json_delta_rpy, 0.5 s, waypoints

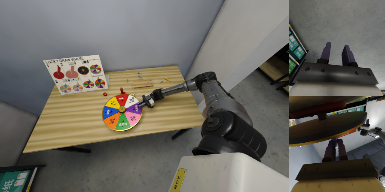R 420 -320 93, 43 90 -9, -90 43 0, 12. L 360 330 187, 0 0 -100, -86 -51 0, 34. Base. Head -56 57. Camera 199 -58 736, 31 -46 -83, -83 -56 0

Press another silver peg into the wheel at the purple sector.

{"right": {"position": {"x": -0.1, "y": 0.0, "z": -11.6}, "grip": 0.00}, "left": {"position": {"x": 0.0, "y": -0.1, "z": 0.0}}, "base": {"forward": 0.1, "left": -0.1, "turn_left": 0.0}}
